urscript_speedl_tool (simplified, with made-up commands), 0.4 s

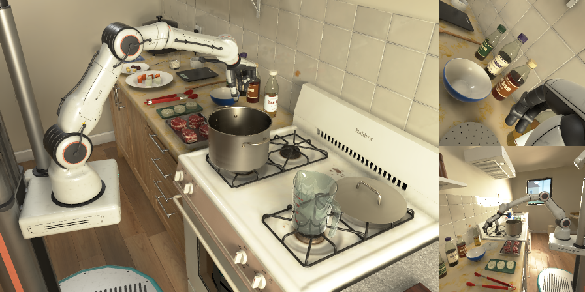R 90 643 1528, 15 99 7, 35 -12 93, 73, tips 21 22 176, 34 116 178, 9 116 178, -14 57 94, -30 56 85. Base. Camera 793, 0 51 86, 100 0 0

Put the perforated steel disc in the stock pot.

speedl(in_tool([0.003, 0.001, 0.120, 0.27, 0.09, -0.02]), a=5)
rq_move(150)
set_thumb([0.000, -0.003, 0.000])
set_index([0.000, -0.013, 0.001])
set_middle([0.000, -0.015, 0.000])
set_ring([0.000, 0.000, 0.000])
set_little([0.000, 0.000, 0.000])
set_base([0.000, 0.000, 0.000])
